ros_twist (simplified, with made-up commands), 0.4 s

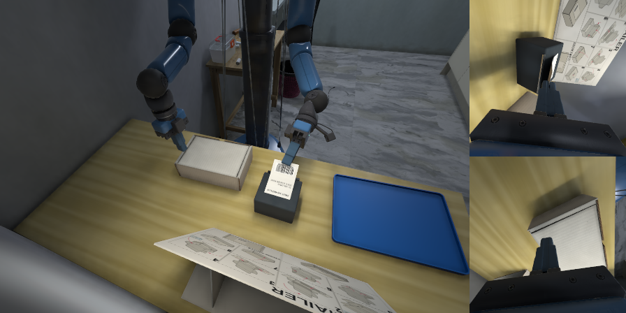R 607 -66 127, 5 13 -99, -96 27 -1, 0. L 563 276 107, 88 -22 -42, 42 -2 91, 0. Base. Camera 1018 301 635, -61 -27 -75, -32 94 -7

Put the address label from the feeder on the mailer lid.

right_twist: {linear: {x: 0.000, y: 0.000, z: 0.000}, angular: {x: 0.00, y: 0.00, z: 0.00}}
right_gripper: {position: 0.000}
left_twist: {linear: {x: -0.060, y: -0.076, z: 0.122}, angular: {x: 0.00, y: 0.00, z: 0.01}}
left_gripper: {position: 0.000}
cmd_vel: {linear: {x: 0.000, y: 0.000}, angular: {z: 0.000}}
